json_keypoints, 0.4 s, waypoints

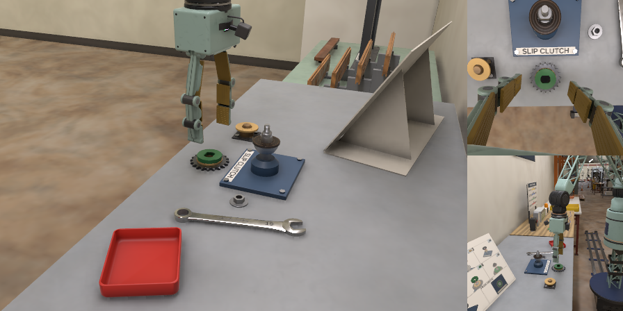R 548 664 96, 1 1 -100, -18 -98 -1, 100. Camera 874 -124 457, -29 84 -46, 94 33 2
{"arm": {"points": [546.8, 663.4, 215.9, 558.7, 723.1, 96.4, 537.3, 605.5, 95.4]}}

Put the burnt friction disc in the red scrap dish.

{"arm": {"points": [611.1, 664.9, 265.9, 619.4, 712.1, 146.2, 603.1, 619.0, 145.7]}}
